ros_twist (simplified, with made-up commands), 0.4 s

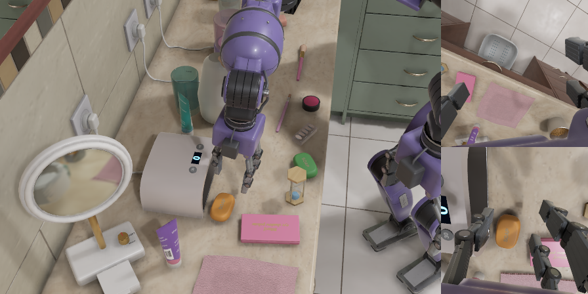R 721 -21 81, 7 -8 -99, -67 74 -11, 61. L 572 340 259, 0 0 -100, 0 100 0, 128. Camera 1062 655 972, -29 -62 -73, -89 46 -4

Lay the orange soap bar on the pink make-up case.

right_twist: {linear: {x: 0.018, y: 0.022, z: -0.001}, angular: {x: 0.00, y: 0.00, z: 0.00}}
right_gripper: {position: 0.061}
left_twist: {linear: {x: 0.000, y: 0.000, z: 0.000}, angular: {x: 0.00, y: 0.00, z: 0.00}}
left_gripper: {position: 0.128}
